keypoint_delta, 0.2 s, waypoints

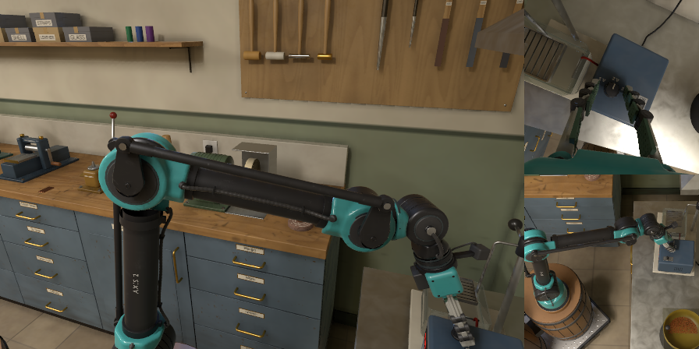R 389 537 509, 43 90 -8, -19 0 -98, 48. Camera 693, 0 38 92, 100 1 0

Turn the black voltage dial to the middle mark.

R500499500498501499498501499
